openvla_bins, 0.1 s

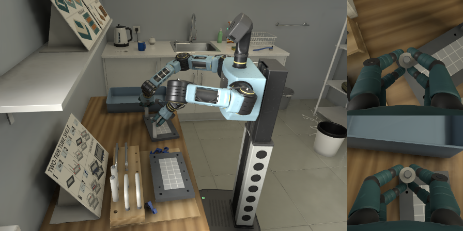R -181 -78 1624, -18 37 91, 97 -10 23, 8, tips 19 -10 129, 19 14 132, -19 13 131, -19 -4 126. L -103 40 1419, -62 59 51, 25 -47 85, 4, tips 22 10 131, 19 -10 130, -19 -7 128, -19 12 131. Base. Camera 859, 2 -87 -49

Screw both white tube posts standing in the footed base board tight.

128 128 128 128 128 128 23 128 125 128 128 129 128 128 129 128 128 126 129 128 128 128 128 128 128 14 128 129 128 128 125 128 128 126 129 128 129 128 128 128 128
